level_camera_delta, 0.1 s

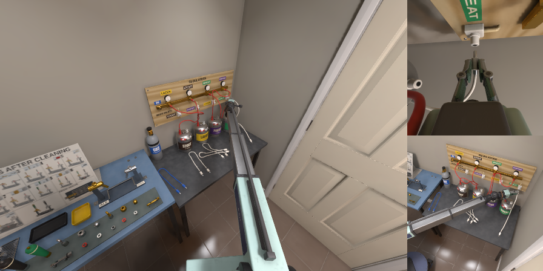R 275 549 1256, 26 9 96, 7 -99 7, 14. Head -4 38. Camera 865, 0 62 79, 100 0 0

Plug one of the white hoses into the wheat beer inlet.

R496500505500500500486 E499500
